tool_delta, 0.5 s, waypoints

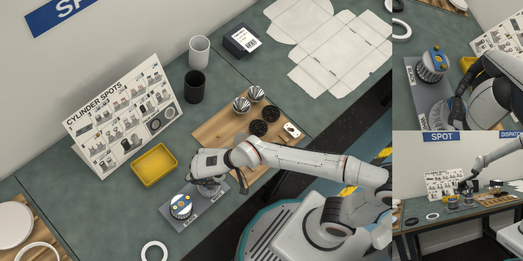R 91 1480 531, 0 100 -1, -100 0 8, 0, tips 24 52 154, 26 80 157, 9 64 89, -14 60 79, -31 59 72. Base. Camera 1566, 4 89 45, 100 -4 0

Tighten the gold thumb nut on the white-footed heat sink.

R501498500499500547501t503512494i503487493m500500500r499501499l500500500
